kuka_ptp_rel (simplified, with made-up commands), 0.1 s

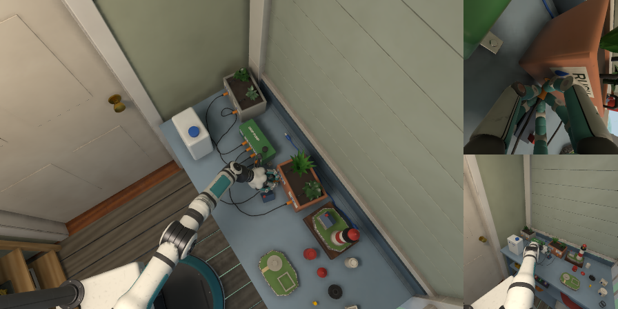R joints -42 97 33 113 -47 2, 744 390 44, 71 -27 -65, -15 -96 24, 9, tips 0 -12 146, 20 -7 145, 7 11 146, -8 10 145, -12 -3 145. Torso joints 874. Base. Camera 500 108 1474, 7 32 -95, 95 -32 -4

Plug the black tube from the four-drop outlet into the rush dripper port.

GRIP(0.0)
SET_thumb({thumb_x 0.0, thumb_y 2.0, thumb_z -1.0})
SET_index({index_x -3.0, index_y 1.0, index_z -1.0})
SET_middle({middle_x -1.0, middle_y -2.0, middle_z -2.0})
SET_ring({ring_x 1.0, ring_y -2.0, ring_z -1.0})
SET_little({little_x 2.0, little_y 1.0, little_z -1.0})
